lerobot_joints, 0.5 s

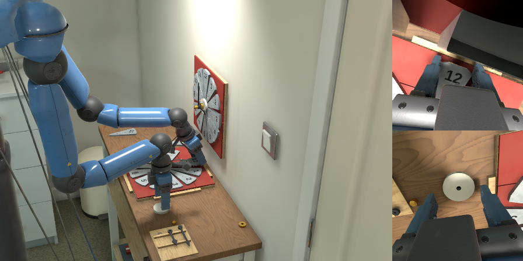R joints -14 -2 102 0 -100 -166, 411 -132 43, 0 0 -100, 0 100 0, 72. L joints -18 20 70 -13 -69 32, 624 86 45, 41 8 -91, 19 -98 0, 53. Torso joints 770. Base. Camera 23 -1550 1106, 30 83 -47, 94 -33 1
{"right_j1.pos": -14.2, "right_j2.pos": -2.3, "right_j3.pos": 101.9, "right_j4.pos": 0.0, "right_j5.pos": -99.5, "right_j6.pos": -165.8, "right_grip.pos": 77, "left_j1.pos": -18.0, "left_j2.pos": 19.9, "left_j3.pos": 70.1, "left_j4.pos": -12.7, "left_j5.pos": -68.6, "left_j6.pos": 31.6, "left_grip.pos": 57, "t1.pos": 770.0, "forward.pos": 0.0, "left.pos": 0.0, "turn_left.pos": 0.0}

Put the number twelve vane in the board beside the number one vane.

{"right_j1.pos": -14.2, "right_j2.pos": -2.3, "right_j3.pos": 101.8, "right_j4.pos": 0.0, "right_j5.pos": -99.5, "right_j6.pos": -165.7, "right_grip.pos": 77, "left_j1.pos": -18.0, "left_j2.pos": 20.2, "left_j3.pos": 67.4, "left_j4.pos": -12.8, "left_j5.pos": -66.3, "left_j6.pos": 31.9, "left_grip.pos": 47, "t1.pos": 769.9, "forward.pos": 0.0, "left.pos": 0.0, "turn_left.pos": 0.0}
